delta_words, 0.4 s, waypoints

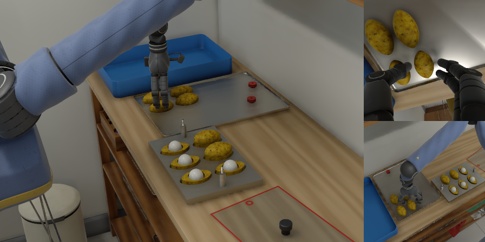R -124 911 1886, 0 100 0, -4 0 -100, 60, tips 0 -42 177, 15 41 178, -15 40 178. Base. Camera 958, -3 47 88, 100 6 0

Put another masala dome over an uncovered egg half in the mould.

R right 1 down 19 near 2 tipaway 0 open 1t500500500i500500500m500500500 B500500500
